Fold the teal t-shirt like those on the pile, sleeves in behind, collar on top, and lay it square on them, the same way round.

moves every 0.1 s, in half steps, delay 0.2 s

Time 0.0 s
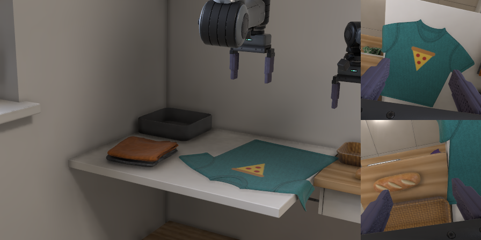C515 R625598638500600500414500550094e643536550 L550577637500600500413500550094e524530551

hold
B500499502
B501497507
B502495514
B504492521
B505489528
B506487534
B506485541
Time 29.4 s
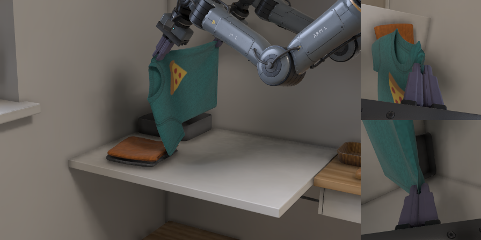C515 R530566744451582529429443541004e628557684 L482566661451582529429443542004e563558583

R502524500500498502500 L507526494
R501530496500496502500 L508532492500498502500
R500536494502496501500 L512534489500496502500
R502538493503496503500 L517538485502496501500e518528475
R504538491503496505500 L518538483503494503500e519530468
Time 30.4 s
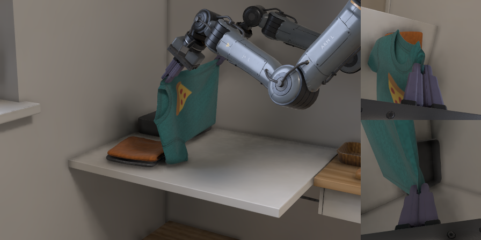C515 R532583739444578527429438534004e636567678 L491583653444579527430438535004e569570567

R515532478501494506500 L537532468501492506500
R517534477501494506500 L537532468503494503500
R520532481503494505500 L538532470503494503500
R524534482503494503500 L537534474501494506500
R525534483501496504500 L535536477
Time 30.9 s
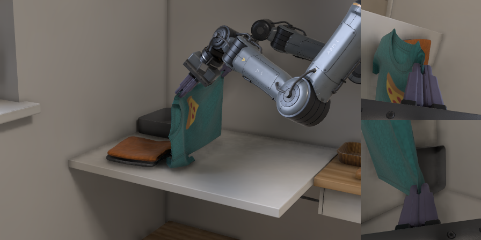C515 R537592733439575525431434528004e644574671 L502592644439575525430434529004e571574550

R525536485501498504500e535520483 L536536479501498504500
R530536486503498503500 L538536480
R533536485503498503500 L536538481500500502500
R535538483501500504500 L539538482503500503500
R535538483501500504500 L539536482
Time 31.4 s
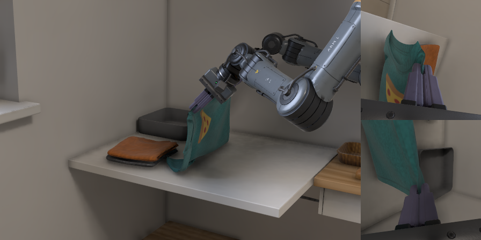C515 R545602728436573525432431526004e653580665 L512602638436573524432432527004e568571537

R537538482501498504500 L537536482501500504500
R539536484 L537536484
R541538483501500504500e547514480 L539536484500498502500
R541538483503500503500e555512490 L541538483500498502500e481484497
R541538483503500503500e552510487 L539538484501500504500e482484502
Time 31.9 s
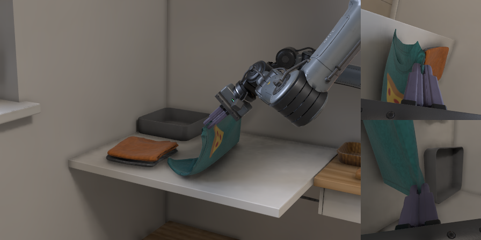C515 R555613723434571525434429525004e665584658 L522612633434571525434429525004e562565531

R541536483501498504500e544508479 L539536484501500504500e479484507
R539536482501498504500e542506477 L537536482
R539536484501500504500 L537536482501498504500
R539536484501500504500 L541536483
R539536484503500503500 L539536484501500504500
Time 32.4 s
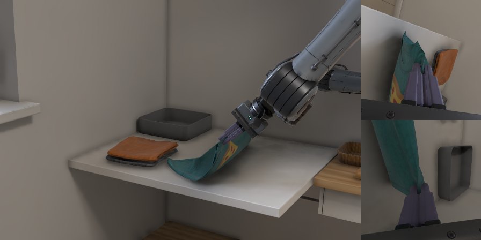C515 R566623718431568525436427523004e677586653 L533623628431568525436427524004e557562534

R537536484503500503500 L539538484
R539536484501500504500 L539538484501500504500
R540536486501500504500 L542538485
R540536486501500504500 L542536485501500504500
R542538485501500504500 L539536484
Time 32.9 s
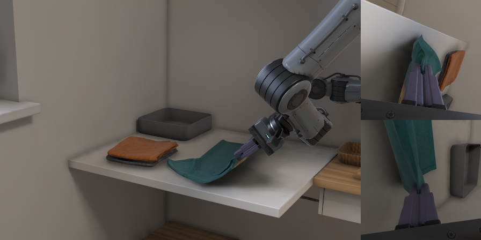C515 R577633714429566526438425522004e688586646 L544633624429566526439425523004e557563541

R542536485503500503500 L539536484501500504500
R541534483503500503500 L541536483
R539534484501500504500 L542532485501500504500e551538498
R537532484501500504500 L540530486e580554465
R538528486501500504500 L537530484501498504500e579548462
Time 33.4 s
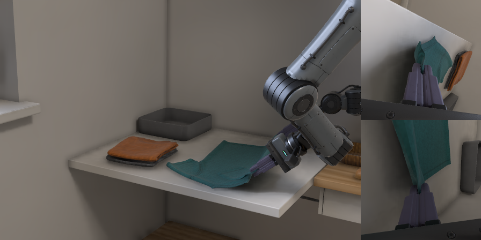C515 R588643710427563527441422522004e696584641 L555642620427563527441422523004e565570546

R534524487501500504500 L531524484e562532474
R525518492 L524518490501500504500e548522480
R519514493502500501500 L519514493e539516484
R515510494 L515510494500500502500e528512487
R509506496500500502500 L509506496e520508491
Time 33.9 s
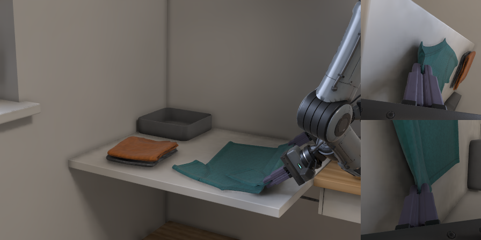C515 R597649707426561528443421521004e702583638 L563649616425561527443421522004e582579539

R504502499
L500500500
hold
hold
hold
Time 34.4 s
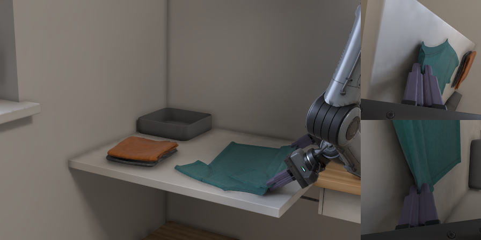C515 R598650706425561528443420521004e703583638 L565649616425561527443420522004e584580538

R500500500500500500515 L500500500502500500514
hold
hold
hold
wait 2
R500500500
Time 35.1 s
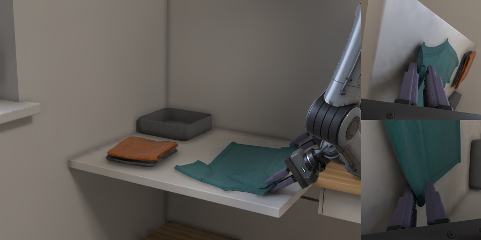C515 R598650706425561528443420521019e703583638 L565649616425561528443420521018e584580537

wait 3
R506496499 L506496499e511504495
R511492495 L514492497e525508485
R522488490 L527488491e547512474
R530482488 L530482488e562512466
R529476491500500498500 L528476489498500499500e558508467
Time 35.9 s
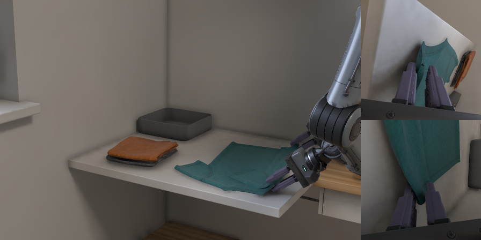C515 R600648706425561528443420521019e705582636 L567648615425561528443420521018e590581534

R519470493499500496503 L519470493497500497504e545504472
R504466499496500491500 L506464499498500490500e529500474
R495464503494500483507 L495462503494500483507e517498479
R487462507493500479500 L487464507493500479500e514500490
R484466510492500477500 L483466513493500479510e514502499
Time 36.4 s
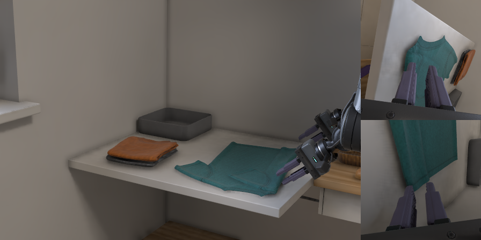C515 R605641704429565526439424522025e709580634 L572640613429566526438425523018e600582526

R483476513492500477500 L483476513492500477500e518504506
R481488513490500478504 L481488513492500477511e520506514
R478496512490500478500 L477498514493500479500e517508520
R478500510492500477500 L473502517493500479500e515508527
R475504508493500479500 L469504522493500479500e502506534
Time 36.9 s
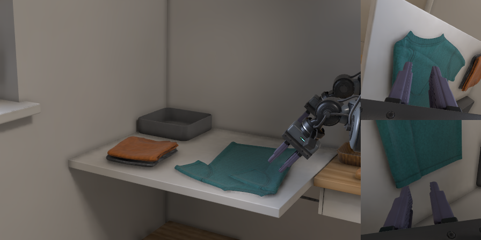C515 R600634707444581520424441528030e700584642 L567634616445581520424441528029e605583529

R473506507493500479500 L465504523493500479503e489504538
R470504505493500479500 L459502527493500479500e486504543
R468502506493500479503 L456502530493500479500e492504551
R464502505492500477500 L453502535493500479500e496504565
R462502505492500477504 L450502537493500479500e494502574
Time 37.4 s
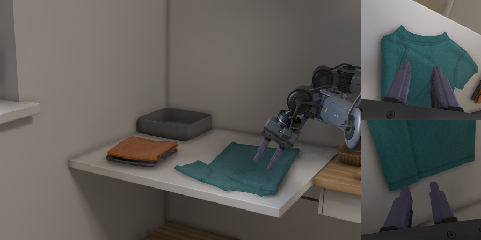C515 R593635709462591514414459531030e685586651 L557635623462592514414460532032e604585540

R460502504493500479500 L444502539493500479500e488496583
R457504502491500480506 L440504540493500479503
R457504502491500480500 L439504544493500479500
R455502503493500481500 L437502545493500481504
R457502502493500481500 L438502542494500483500
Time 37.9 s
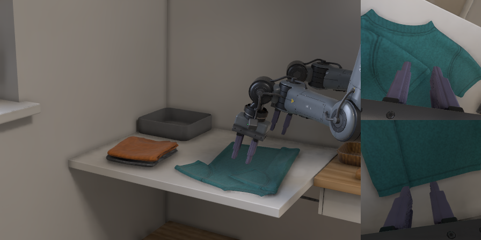C515 R582636710482598507408480534030e666584661 L542636633482598506408481534033e600583563

R461502502494500483500 L444502539494500483500
R468502502497500486500 L453502535495500487500
R474502502497500488500 L462502528498500490500
R482502501496500493500 L474502519498500492500
R487502499497500497500 L482500511
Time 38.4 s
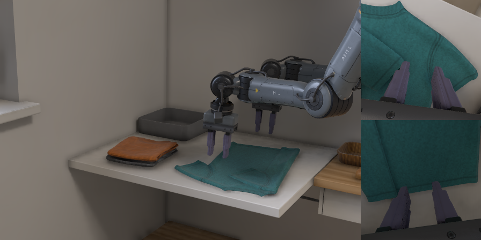C515 R571637711497600502406497534036e651578669 L527637644497600500406497535036e589573584

L491500504
hold
hold
hold
B501500500
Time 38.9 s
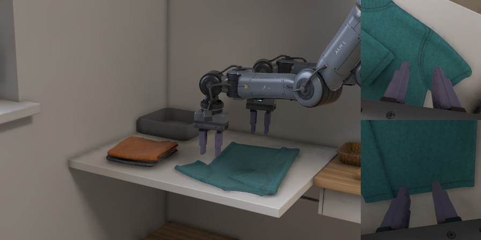C515 R569637711500600500406500534036e649577670 L524637647500600500406500535036e586571587

L500500500500500498500 B510501500
L500500500 B524502500
B539503500
B547503500
B546503500
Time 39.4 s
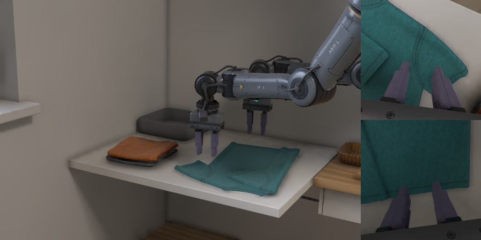C515 R562637715500600500406500534036e641577675 L516637651500600500406501535036e578571591

B536502500
B520501500
hold
hold
hold
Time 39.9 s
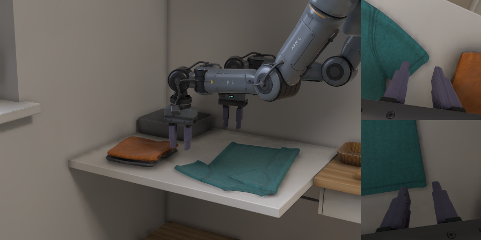C515 R547637724500600500406500534036e627577683 L501637660500600500406500535036e564571599

hold
hold
hold
hold
R500504500 L500504500
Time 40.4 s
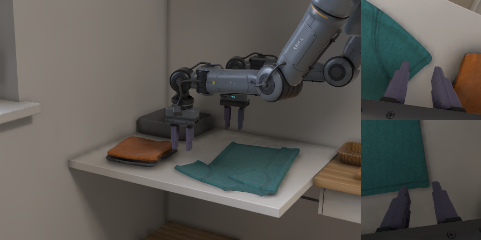C515 R548637723500600500406500534036e627577683 L502637659500600500406500535036e564571599

R500510502 L500510502
R502518501 L505518503
R502526501 L505526503
R502534501 L507534502
R502538501 L505538503
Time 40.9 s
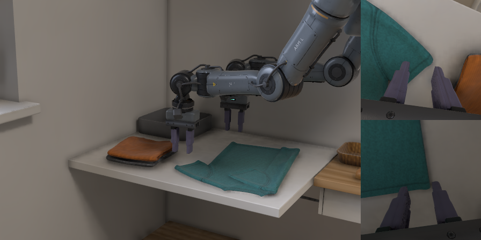C515 R548641723500600500406500535036e628577684 L503641659501600500406501535036e565570600

R504538501 L505538505
R503536503 L505538505
R503534503 L505534503
R502528501 L504528501
R502520500 L502520501
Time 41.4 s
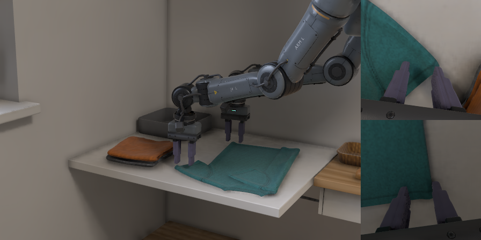C515 R549651724500600500406500534036e628576686 L504651660500600500406501535036e565569603

R500514500 L502514501
hold
R502506500
hold
hold
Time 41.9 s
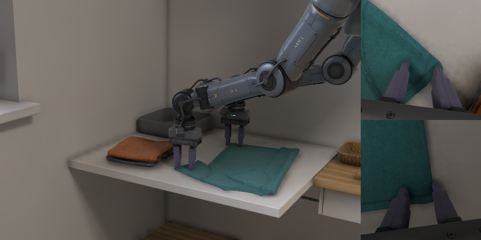C515 R549654724500600500406500534036e627575687 L504654661500600500406500535036e565568604

hold
R504506499500500500492 L503504497500500500492
R505506497500500500490 L505504497500500500490
R507506496 L507506496500500498490
R509506496500500500490 L509506496
R509506496500500502490 L511504495500500498490
R511506495500500500490 L511506495500500500490
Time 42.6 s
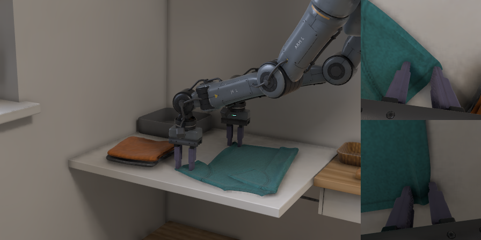C515 R549654724500600500406500535025e628576686 L505654661500600500406500535027e566569604

R511506495500500500494 L511506493500500500490
R511506495500500500492 L511504493498500499490
R511506495500500500495 L511506493498500499492
R511506495 L511506493500500500494
R513506495 L513504493
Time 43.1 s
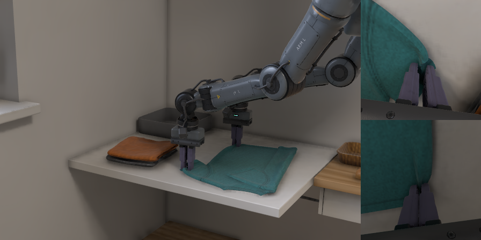C515 R551654723499600501406499534003e630577685 L507654660500600500406500535008e567570603

R513506495 L511506493500500498495
L507506496
hold
hold
hold
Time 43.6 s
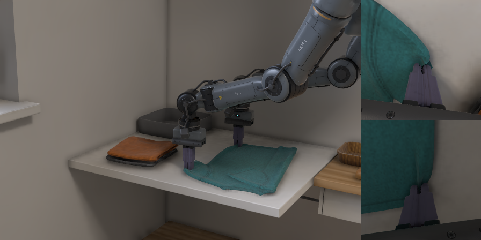C515 R552654723499600501406499534003e631578685 L508654660500600500406500535002e569571602

L505502497
R505504497 L505498497
R505500497 L505492497
R505496497 L503484497
R503492497 L503478497
R502488500 L506474499
R502486500 L508470498
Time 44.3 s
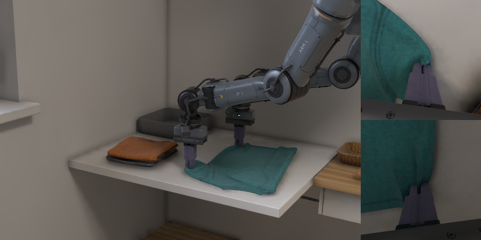C515 R553653722500600500406500534003e632578684 L509650659500600500406500535002e570572600

R504486499 L510468498
R504486499 L513468495
R504486499 L515470494
R506488499501500504500 L516470496501500504500
R506488499502500508500 L519468493502500508500
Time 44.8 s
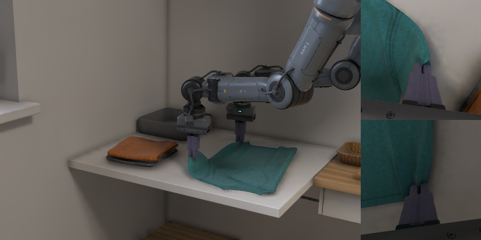C515 R554649722500600500406500534003e633579682 L512642658500600500406500535002e571575595

R508488498502500510500 L524468490502500510500
R505488497504500509500 L528470489502500510500
R506488499504500509500 L532470490504500509500
R510490498504500509500 L534472487504500509500
R510492498502500510500 L538480486502500510500e496510458
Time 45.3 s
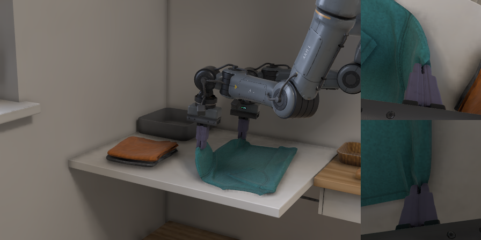C515 R555645722491600503407491534003e639582679 L519633656491600503407491535002e573580584

R509494496503500512500 L536484487502500510500e494508460
R508496498505500513500 L536492487505500511500e498508457
R510498498506500515500 L535498485506500515500e499508455
R509500496506500517500 L536502487506500517500
R507500496507500519500e546506495 L536502487507500519500
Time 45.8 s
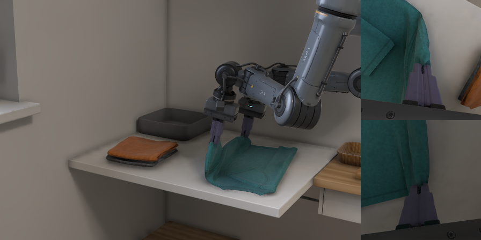C515 R558644721480598507408479534003e648584674 L529629652480598507408479534002e572583571

R507500496507500519500 L538504486507500519500
R510500498507500519500 L538506486507500519500
R509502496507500521500 L538508486507500519500
R510502498507500521500 L538508486507500519500
R510502498507500519500 L536510489507500519500e439476488
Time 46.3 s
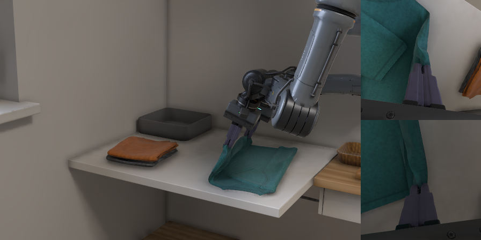C515 R560644720463592514414460532003e661585672 L539631648463592514414461532002e566582560

R508502498507500519500 L534510489509500518500e427468506
R506502499507500521500 L534514489507500519500e427464529
R508504498507500519500 L536520489507500519500e432458556
R510506498507500519500 L534524489507500519500e437456578
R508508498507500519500 L532530488504500517500e447450592
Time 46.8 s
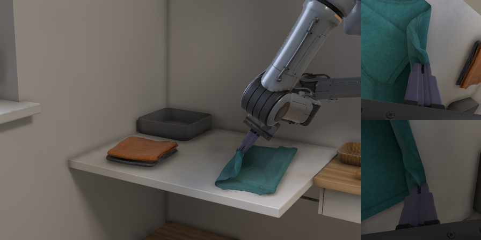C515 R563645719447582520423443528003e672585670 L549634645447582520423443528002e548572565

R507510496507500519500 L528532487504500517500e469454597
R506510499507500519500 L524532488504500517500e495468588
R506510499506500517500 L524532490504500516500e512482571
R506508499505500513500 L520528491503500514500e519492553
R505508497505500511500 L517524494502500510500e513496526
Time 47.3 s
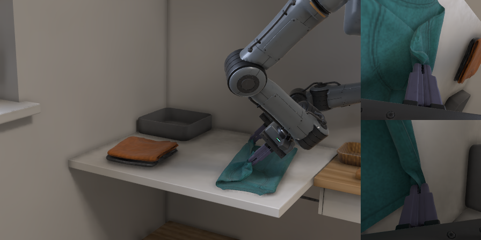C515 R565647719433570524434429524003e679584666 L556643642434570525434429524002e542562589

R503506497504500509500 L513520495502500508500e502498510
R501506498502500508500 L509514496501500506500e497496503
L505508497503500503500e498496499
R500500502500500502500 Le500498498
R500500500
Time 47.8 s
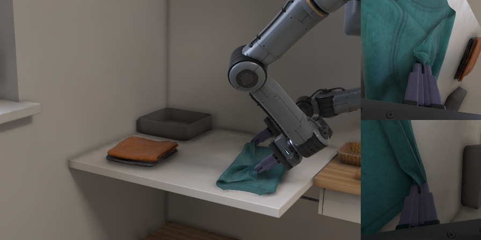C515 R565649718428564526440423522003e681583665 L559647640428565527440424522002e543561593

hold
hold
L499500502
R504500499 L497500503
R506500499 L494500501
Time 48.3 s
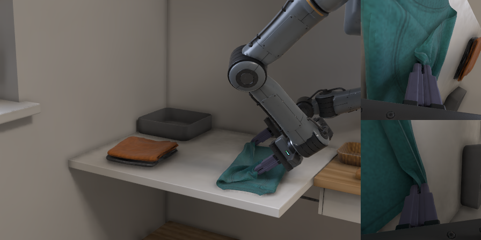C515 R565649718428564526440423522003e681583665 L559647640428565527439424522002e543561593

R506500499 L494500501
R504500499 L494500501
R504500499500500500516 L495500503500502500517
hold
hold
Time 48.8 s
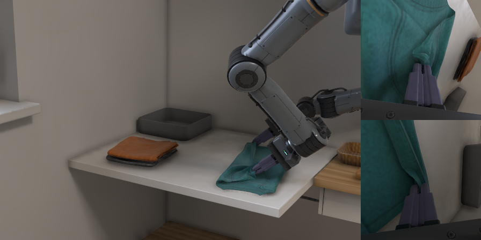C515 R567649718428564526440423522003e682583664 L557647641429565527439424523002e542561591

hold
hold
hold
hold
hold
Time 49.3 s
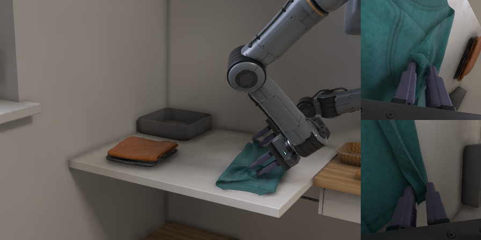C515 R567649718428564526440423522019e682583664 L557647641429565527439424523019e542561591

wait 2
R505496497 L506496499
R513490495 L513492495
R525484492 L525484492e487482516
R531478490 L529476491e480478511
R523472492499500496500 L520470491497498497500e479482497
R513470495498500490503 L513470495496500491503e476488477
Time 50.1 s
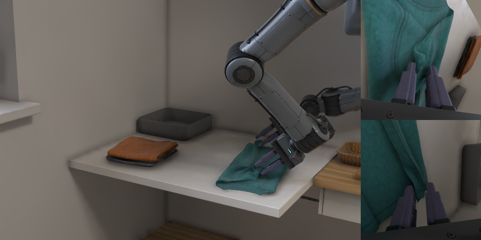C515 R572645716428564526440423522019e688582662 L562644639429565527440424523019e540558595

R506470499494500485500 L505472497494500485500e470494456
R504472499493500481505 L503474497493500481505e472502439
R502474500493500481500 L504474499493500481500e479510433
R503476497493500481507 L504474499493500481500
R503478497493500481500 L504476499493500481500
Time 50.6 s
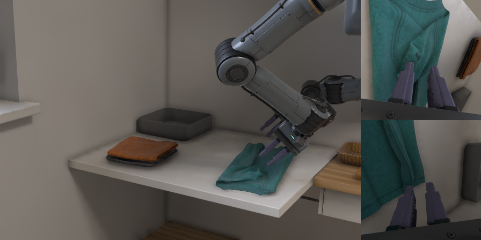C515 R574637715438575523430434526024e688581664 L564636638438575523429434527024e533557582

R502478500493500481500 L504478499494500483503
R502482500494500483500e473506509 L504482499494500485500
R502486500495500487500e475506506 L502486500497500486500
R504492501496500491500e479506499 L500492500498500490500
R502494500497500495503 L500496498
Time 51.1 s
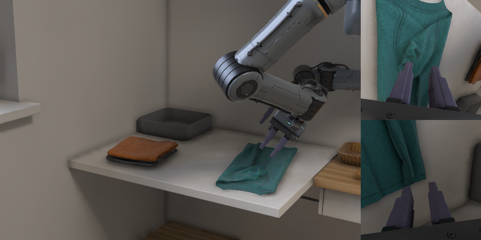C515 R575632715451585518420447529026e682583666 L565630638451586518420448530027e535563565

R500496498499500496500 L500498500500500498500
hold
hold
hold
hold
